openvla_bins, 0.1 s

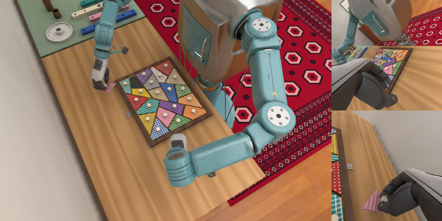R -266 -111 1103, 1 47 88, -41 81 -43, 7, tips 14 34 125, 22 58 126, 4 55 125. L 44 144 837, 2 48 88, 7 87 -48, 25, tips 15 -27 125, 21 -67 126, 4 -66 126. Base. Camera 986, -1 -48 -88

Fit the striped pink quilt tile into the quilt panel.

147 122 131 128 145 159 0 128 128 128 128 128 128 128 128 128 128 128 128 128 128 128 66 128 128 128 128 128 128 128 128 128 128 128 128
